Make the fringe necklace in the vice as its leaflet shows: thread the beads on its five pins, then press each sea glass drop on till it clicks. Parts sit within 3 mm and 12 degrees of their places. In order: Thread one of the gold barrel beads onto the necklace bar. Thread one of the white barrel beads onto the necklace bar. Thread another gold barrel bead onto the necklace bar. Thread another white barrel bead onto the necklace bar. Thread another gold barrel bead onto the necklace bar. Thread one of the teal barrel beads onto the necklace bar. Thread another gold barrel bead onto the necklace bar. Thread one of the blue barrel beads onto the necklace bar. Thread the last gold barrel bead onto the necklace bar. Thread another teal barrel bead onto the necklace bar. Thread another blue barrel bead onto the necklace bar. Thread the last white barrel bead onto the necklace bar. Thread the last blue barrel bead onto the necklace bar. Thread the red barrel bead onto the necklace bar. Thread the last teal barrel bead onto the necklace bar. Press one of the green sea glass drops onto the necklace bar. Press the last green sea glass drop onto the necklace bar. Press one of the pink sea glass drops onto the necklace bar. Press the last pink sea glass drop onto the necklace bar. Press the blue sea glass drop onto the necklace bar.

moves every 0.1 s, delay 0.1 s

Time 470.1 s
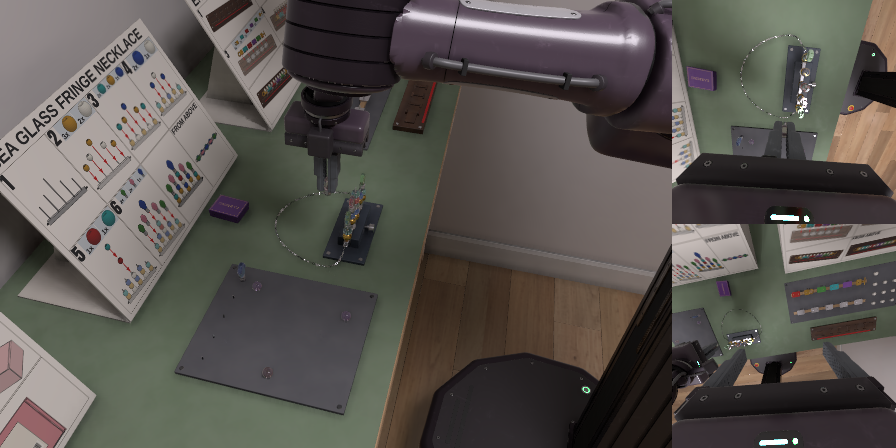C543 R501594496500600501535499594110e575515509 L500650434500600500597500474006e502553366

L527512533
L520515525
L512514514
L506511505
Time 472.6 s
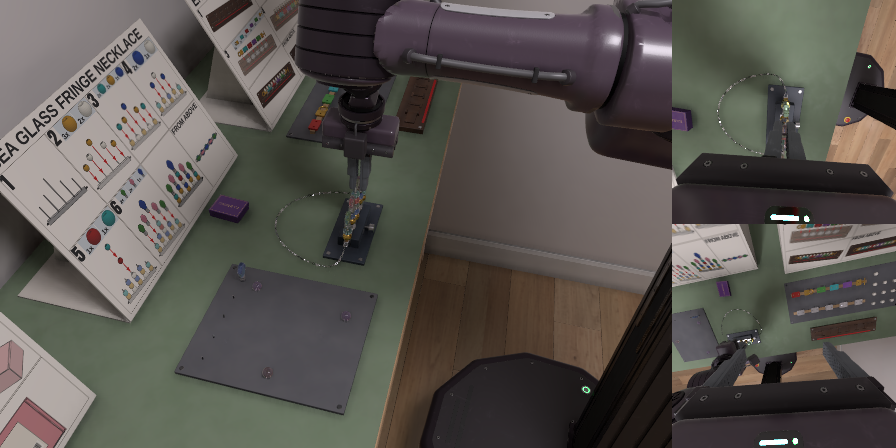C543 R501594496500600500535500594110e575515509 L509663446500600500597500474006e503562379

L500499498
L500499499500500500500
hold
hold
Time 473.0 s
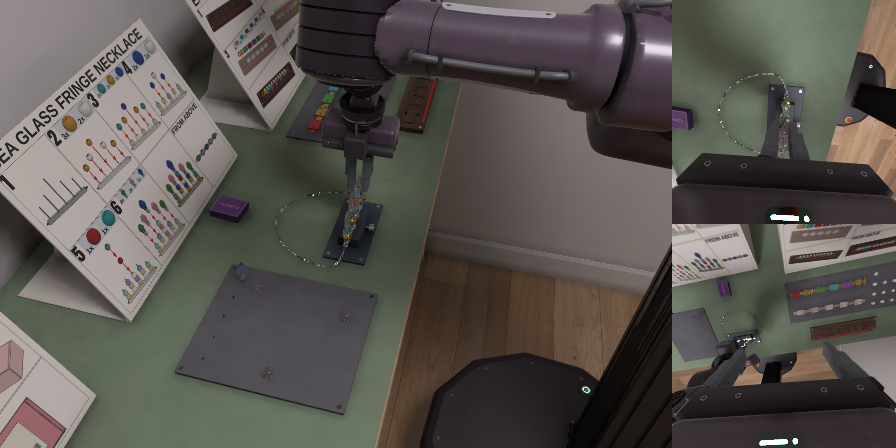C543 R501594496500600501535499594110e575515509 L508663446500600500597500474021e503562380

hold
hold
hold
L501493499
L501484498e500488499
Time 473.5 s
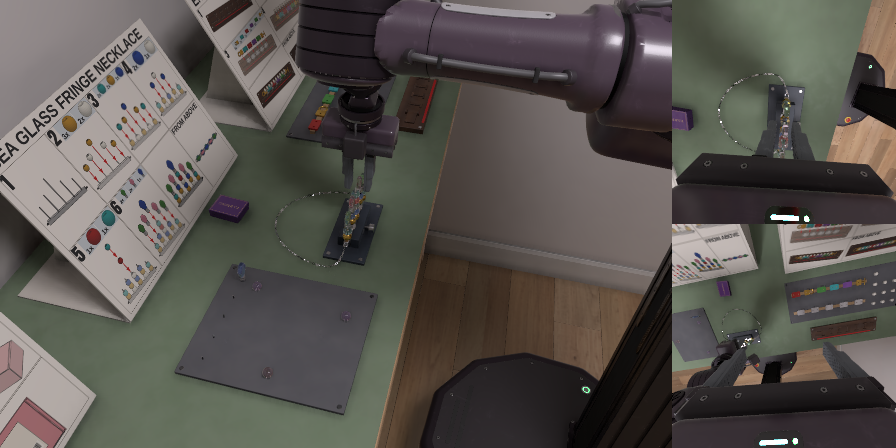C543 R501594496500600501535499594110e575515509 L509662446500600500597500474021e503562379

L499472497
L494464494e501474493
L484467486e501472485
L473476478e500480478
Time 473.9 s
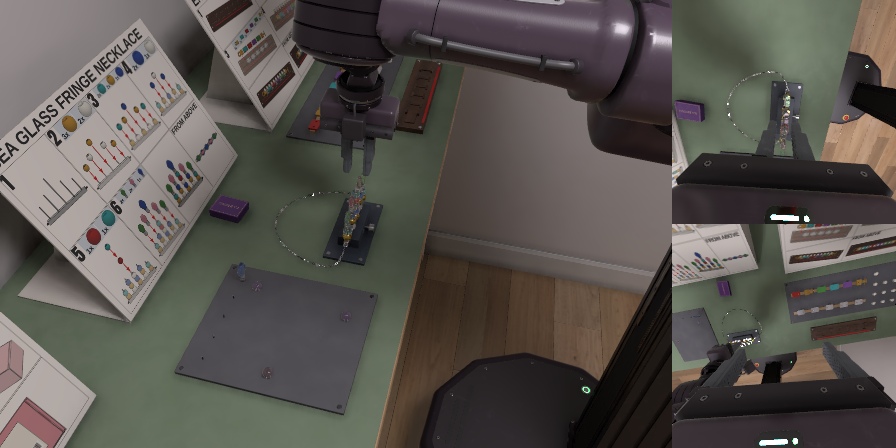C543 R501594496500600500535500594110e575515509 L506650444500600500597500474021e503551375

L466492471e499491477
L463505469
L463513469
L464518470
